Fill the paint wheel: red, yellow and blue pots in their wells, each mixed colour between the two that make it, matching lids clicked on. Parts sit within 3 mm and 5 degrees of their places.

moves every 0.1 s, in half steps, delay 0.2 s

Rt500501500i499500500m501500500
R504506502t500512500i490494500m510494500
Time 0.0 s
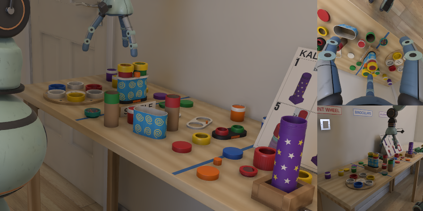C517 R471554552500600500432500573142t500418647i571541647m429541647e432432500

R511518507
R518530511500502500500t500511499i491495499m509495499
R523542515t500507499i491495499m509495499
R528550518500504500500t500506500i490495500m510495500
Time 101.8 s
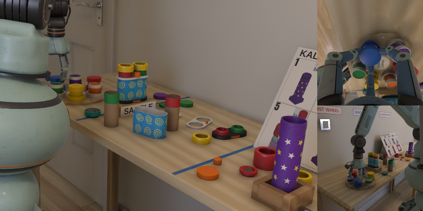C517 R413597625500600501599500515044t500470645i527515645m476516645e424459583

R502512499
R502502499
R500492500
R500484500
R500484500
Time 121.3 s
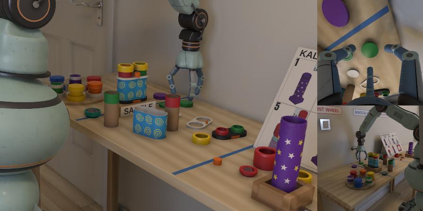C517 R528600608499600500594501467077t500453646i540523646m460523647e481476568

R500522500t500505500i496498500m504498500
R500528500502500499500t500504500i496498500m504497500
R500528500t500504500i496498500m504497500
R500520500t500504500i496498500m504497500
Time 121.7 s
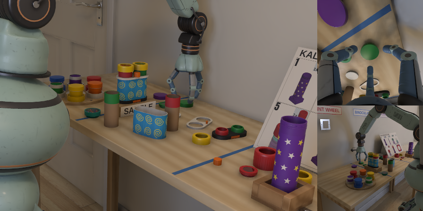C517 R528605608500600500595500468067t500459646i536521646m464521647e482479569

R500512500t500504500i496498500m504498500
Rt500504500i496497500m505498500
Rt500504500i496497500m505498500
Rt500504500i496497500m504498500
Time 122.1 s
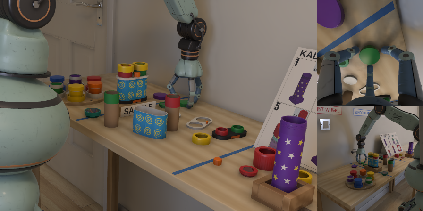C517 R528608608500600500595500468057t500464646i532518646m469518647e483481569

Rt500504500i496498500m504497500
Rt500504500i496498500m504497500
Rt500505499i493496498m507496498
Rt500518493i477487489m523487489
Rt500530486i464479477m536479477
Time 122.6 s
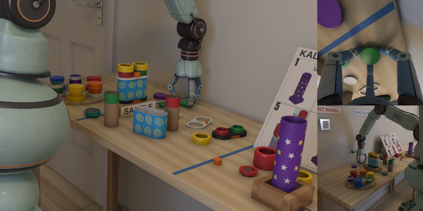C517 R528607608500600500595500468049t500468647i528516647m472516647e483481569

R500486500t500533483i461477473m539478472
R500462500m539478474
R494440502t500531484m538479474
R487428506
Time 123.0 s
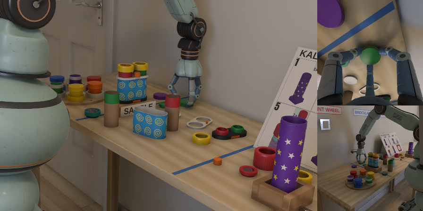C517 R528605608500600500595500468044t500470645i527515646m474515646e482478568

R466428516500498500500
R438442529
R416458540498496501500
R404470545498496501500
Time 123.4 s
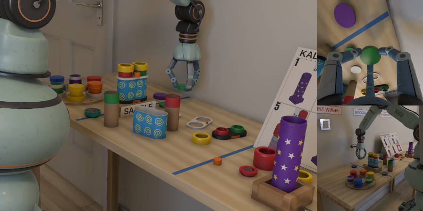C517 R522590611501600500595499469044t500470645i527515646m474515646e474467567

R404482545500496500500
R403488546500494500500
R400490543500494503500
R395490537500494503500
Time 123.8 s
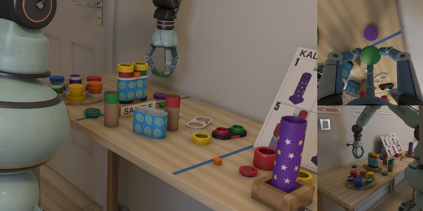C517 R502584620501600500596499472044t500470645i527515646m474515646e463461570

R395490524500494500500
R392490516500494500500
R393490504501494502500
R393490492500494503500
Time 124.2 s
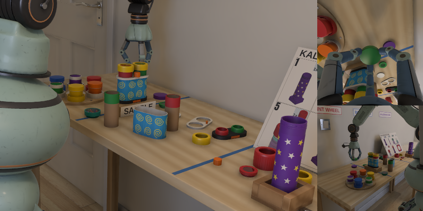C517 R478582627501600500597499476044t500470645i527515646m474515646e452456572

R392490479500494503500
R396490468501494502500
R400492460500494500500
R400492454498494501500m539480474
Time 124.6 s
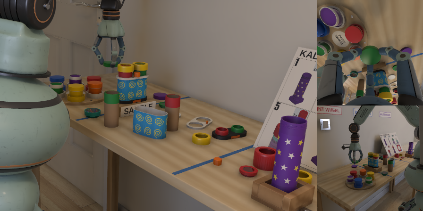C517 R455580625501600500598499481044t500470645i527515646m474515646e441449569

R404496453
R403502451500496503500
R407514453
R420530458498496501500
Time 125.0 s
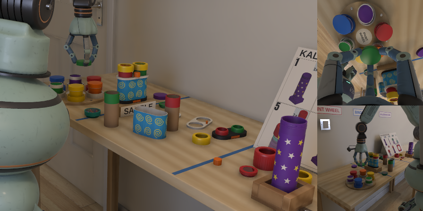C517 R433579614501600500599499485044t500470645i527515646m475516646e432444564

R440544470
R470550486
R490540495
R499518498
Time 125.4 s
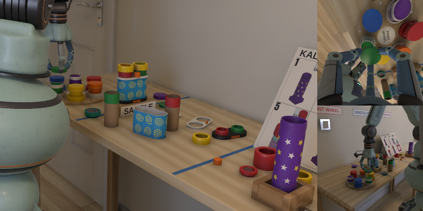C517 R417586606501600500599499487044t500470645i527515646m475516646e426446569

hold
hold
R501508502
R501518502
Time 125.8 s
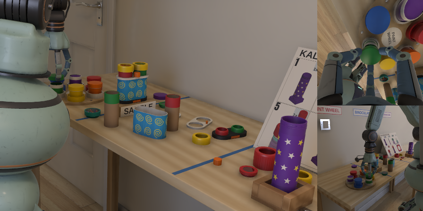C517 R417590606500600500599500487044t500470645i527515646m475516646e426448571

R501522502501500502500
R501522502
R502520499
R500518500
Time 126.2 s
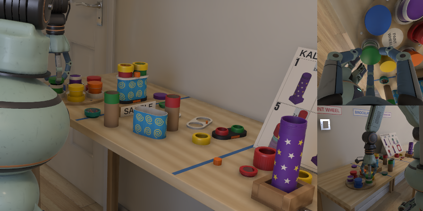C517 R417593606500600500599500487044t500470645i527515646m475516646e427450574

R500518500502500499500t500530485i460478473m538478474
R500518500
R500522500
R500526500i462477475m537477475
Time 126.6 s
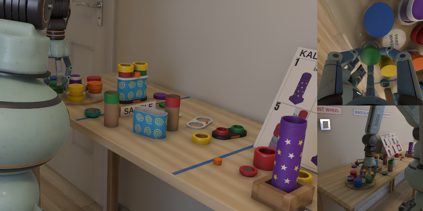C517 R417596606500600501599500487044t500471645i527516645m475516645e426452576

R500526500
R501528502
R501528502
R501524502
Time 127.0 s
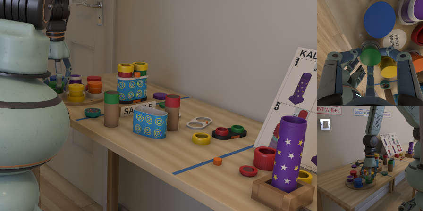C517 R417597606500600502599500487044t500471645i527516645m476515644e426453577

R501514502
R501502502
R500494500
R500486500
